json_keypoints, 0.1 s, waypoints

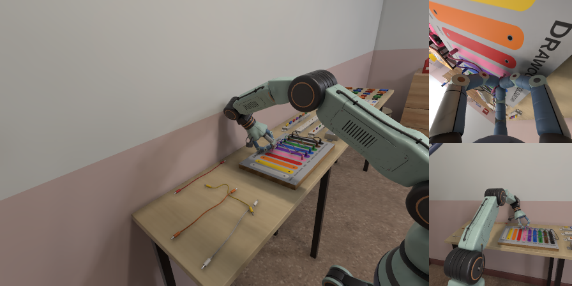R 502 -197 41, -46 -43 -77, 86 -43 -27, 4, tips 0 -11 133, 6 4 132, -10 6 133. Base. Camera 53 584 495, 66 -62 -42, -72 -69 -9
{"arm": {"points": [557.4, -144.6, 133.4, 491.8, -191.4, 43.8, 512.1, -201.7, 37.4], "thumb": [0.0, -10.8, 133.3], "index": [5.7, 3.9, 131.7], "middle": [-10.0, 6.2, 133.4]}, "base": [0.0, 0.0, 0.000]}

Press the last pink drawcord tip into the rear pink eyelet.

{"arm": {"points": [555.2, -149.3, 135.4, 495.3, -193.3, 40.6, 512.8, -201.7, 35.6], "thumb": [0.0, -0.8, 125.3], "index": [2.7, 0.9, 129.6], "middle": [0.9, -2.0, 123.3]}, "base": [0.1, 0.0, 0.000]}
